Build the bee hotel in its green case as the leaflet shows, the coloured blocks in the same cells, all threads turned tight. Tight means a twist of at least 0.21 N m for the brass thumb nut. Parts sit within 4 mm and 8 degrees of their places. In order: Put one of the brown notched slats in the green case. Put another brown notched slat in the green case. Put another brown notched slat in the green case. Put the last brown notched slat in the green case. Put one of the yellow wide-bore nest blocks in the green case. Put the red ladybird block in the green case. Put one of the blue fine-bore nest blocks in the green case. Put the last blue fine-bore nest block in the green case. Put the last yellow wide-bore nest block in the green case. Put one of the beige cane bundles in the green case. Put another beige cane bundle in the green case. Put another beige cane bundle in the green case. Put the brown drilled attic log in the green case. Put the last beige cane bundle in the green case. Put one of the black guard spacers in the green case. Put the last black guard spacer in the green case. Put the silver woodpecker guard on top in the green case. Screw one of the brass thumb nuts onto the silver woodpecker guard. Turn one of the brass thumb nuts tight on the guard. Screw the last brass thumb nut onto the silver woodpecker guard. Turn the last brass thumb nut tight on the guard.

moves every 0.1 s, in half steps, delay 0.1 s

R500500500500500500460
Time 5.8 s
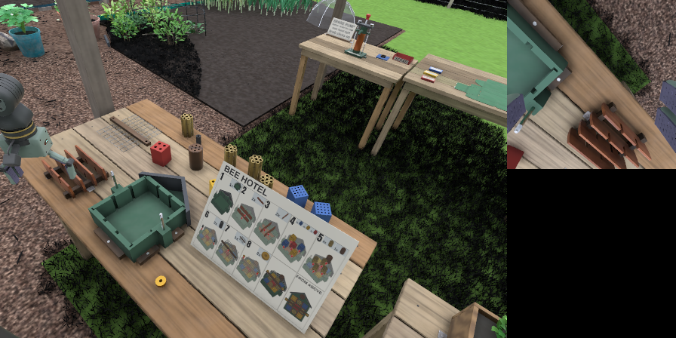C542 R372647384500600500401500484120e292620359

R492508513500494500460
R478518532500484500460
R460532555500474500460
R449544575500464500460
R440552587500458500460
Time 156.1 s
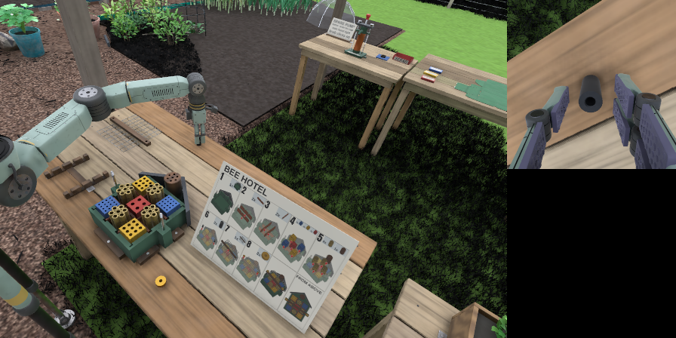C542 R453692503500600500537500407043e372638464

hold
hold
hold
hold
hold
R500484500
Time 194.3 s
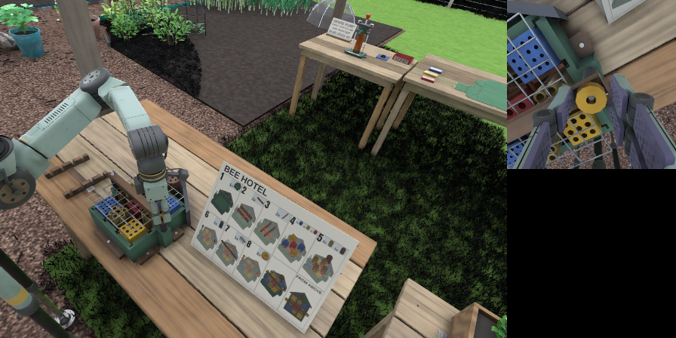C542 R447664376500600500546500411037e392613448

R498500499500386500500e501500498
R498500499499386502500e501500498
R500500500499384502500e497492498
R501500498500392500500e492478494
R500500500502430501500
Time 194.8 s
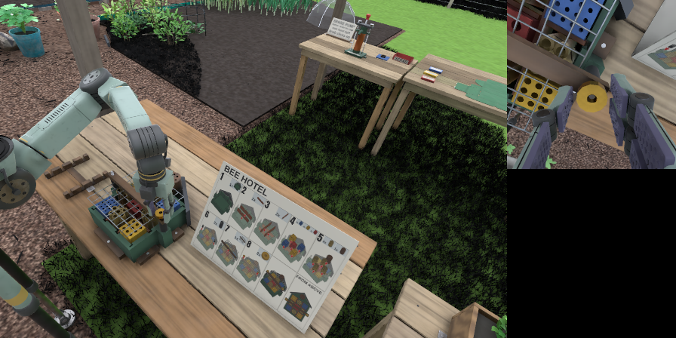C542 R447664376500600499600500503037e392611447

R500500500500472500500
R500500500
hold
R500500500500502500484
hold
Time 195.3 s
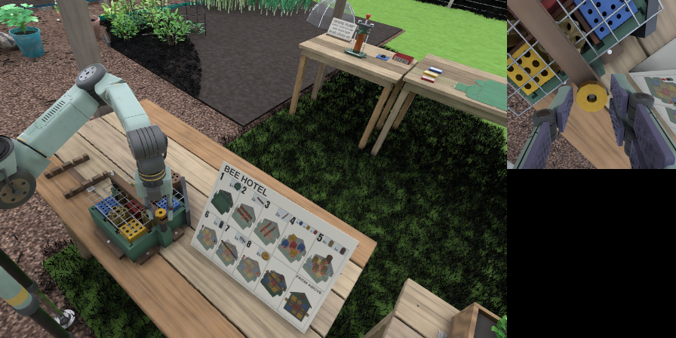C542 R446664376500600500597500525037e391610447

hold
hold
hold
hold
R500500500500508500500
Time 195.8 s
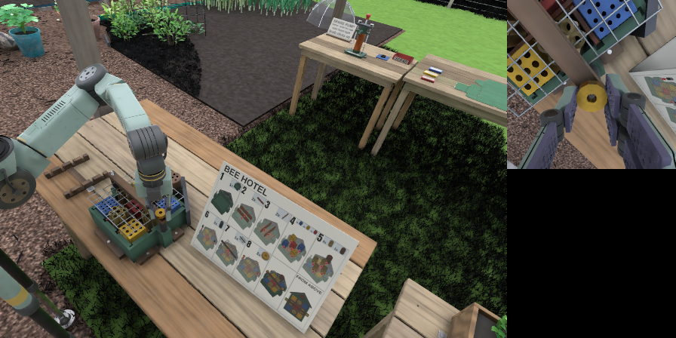C542 R447664376500600500597500524027e391610447

R499500502502544501500
R498498503502586501500
R498498503500610500500e523554510
R500498503500614500500
R500498503500616500500
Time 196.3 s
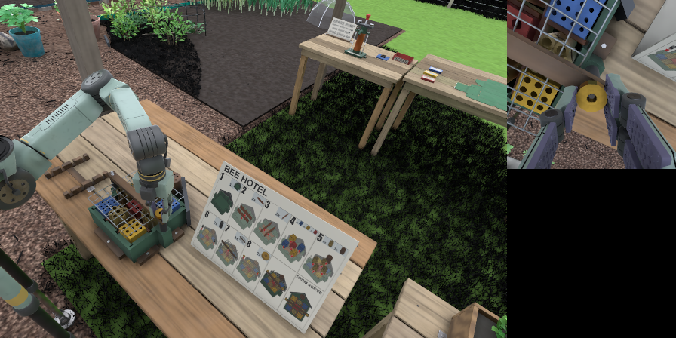C542 R446664376500600500597500475027e394616448

R500498503500614500500e508514499
R502498504500616500500e504504498
R503498502500614500500e498492499
R503498502500616500500e501498498
R503498502500616500500e498494499
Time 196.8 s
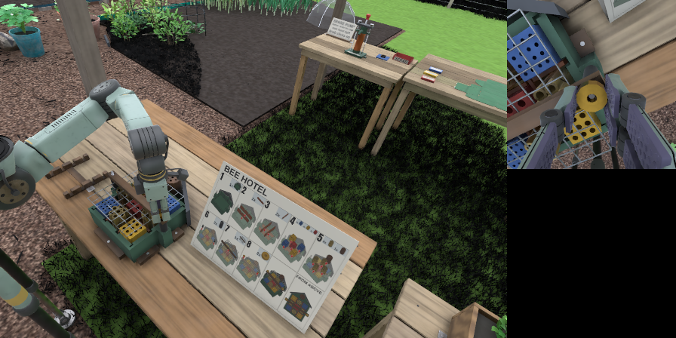C542 R446664376499600500519500402027e396621449

R504498501500616497500e501502498
R504498501498614499500e498496499
R506498499498616499500e501498498
R504498498498614499500e498492499
R504498498498614499500e503502500
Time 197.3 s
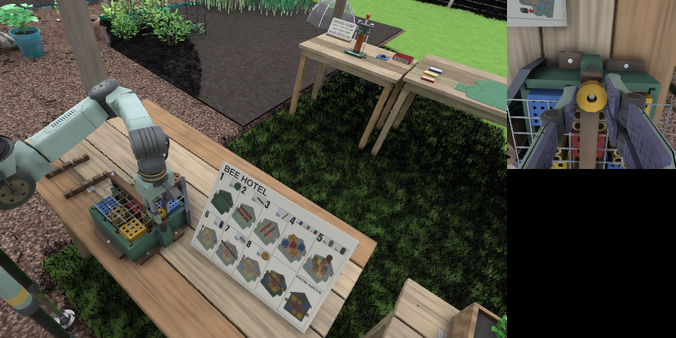C542 R446664376499600500433499426027e396621449

R504498498498616499500e501498498
R502498497498614499500e503504500
R502498497498616499500e498496499
R501498496498616499500e501502498
R501498496498614499500e498496499
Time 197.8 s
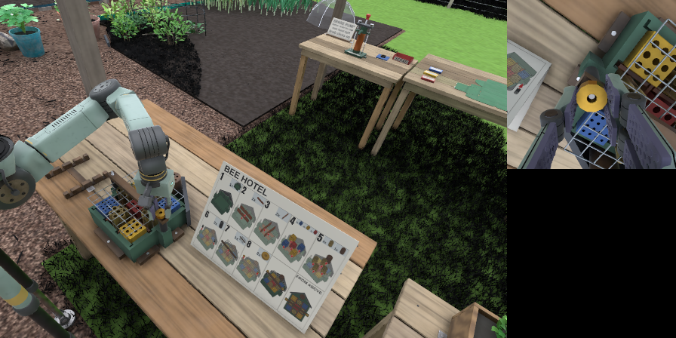C542 R447664376499600501404499528027e396621448

R501498496497614500500e503502500
R499498494497614500500e500498500
R498498496497614500500e501500498
R498498496498614499500e498496499
R498498496498614499500e503506500
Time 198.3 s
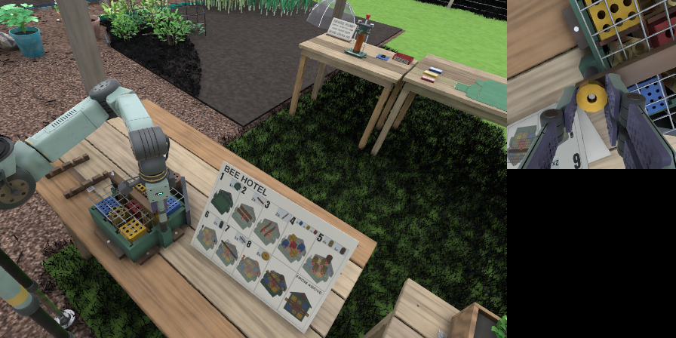C542 R447664376500600500474499597027e397621448

R497498498499614502500e500500500
R497498498499614502500
R497498498499606502500e508522503
R496498499499570502500
hold
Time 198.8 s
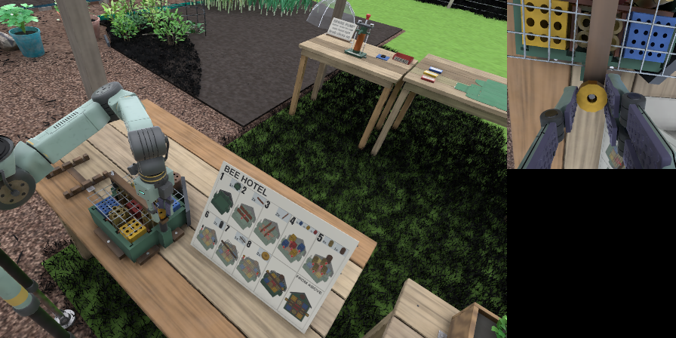C542 R447664376500600500565500576027e398625448

hold
hold
R500500500500500500500
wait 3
R499500502500500500510
hold
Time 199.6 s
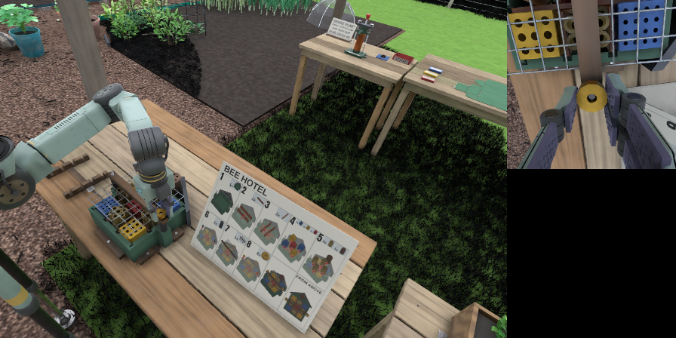C542 R447664376500600500569500572027e398625448

hold
hold
R501500498500482500500
R500498497499442502500
R498498499499404502500
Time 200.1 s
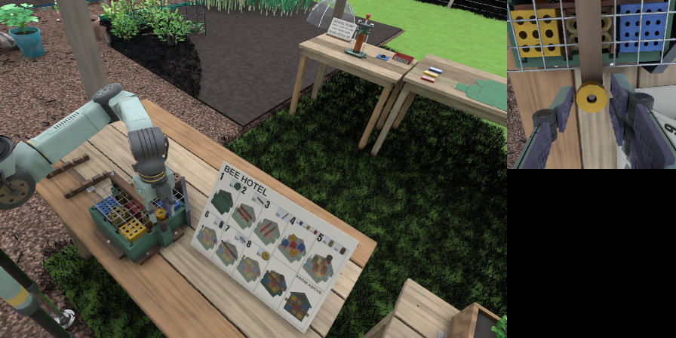C542 R447664376500600500555500583037e397623448

R500498500500390500500
R502500501500384500500
R503500500500386500500
R502500501500384500500e491478496
R500498500500384500500e494488498
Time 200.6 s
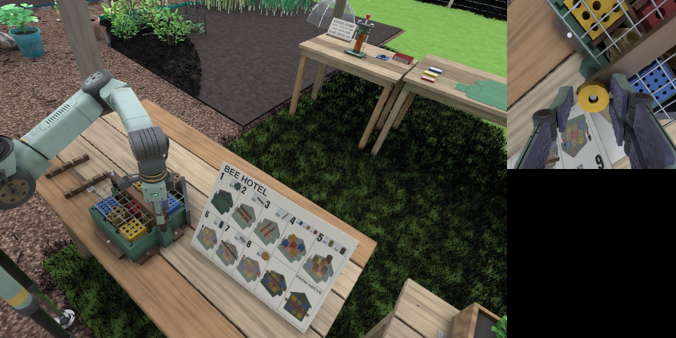C542 R447664376500600500470500595037e393614448

R500500500500384500500e500500500
R502500501500386500500e502504501
R502500501500386500500e502504501
R502500501500386500500e500500500
R499500502500384500500e497494498
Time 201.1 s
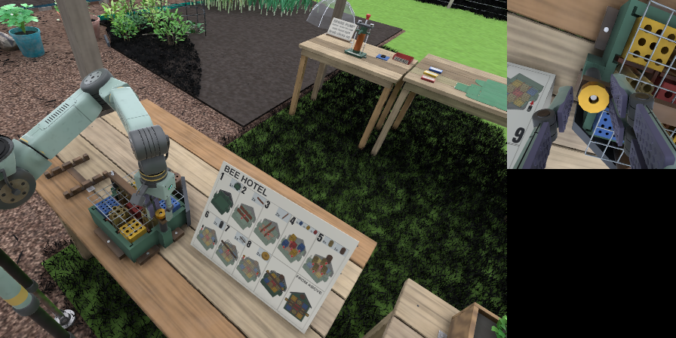C542 R447664376500600500403500523037e393613448

R499500502500386500500e497498500
R499500502500384500500e498496499
R500500500500386500500e503506500
R500500500502386501500e500500500
R499500502500388500500e502506501
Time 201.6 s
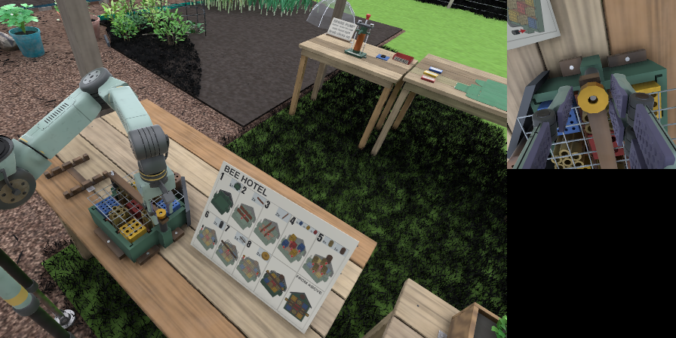C542 R447664376500600500437500422037e393613447

R499498502500386500500e497496500
R497500500500386500500e499500502
R498500499502384501500e503502500
R498502499500386500500e500502500
R500500500500386500500e498498499
